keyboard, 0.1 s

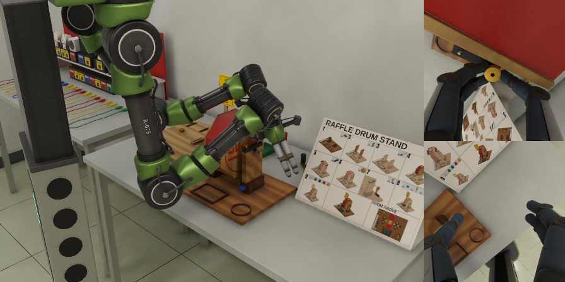R 199 662 1250, 36 93 4, 12 -1 -99, 101, tips 0 -60 145, 12 58 147, -12 58 147. L 141 689 1497, 0 100 0, 39 0 92, 15, tips 0 16 145, 12 -17 146, -12 -15 146. Base. Camera 905, -1 43 90, 100 3 0

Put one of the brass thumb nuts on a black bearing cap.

L> f2 x14
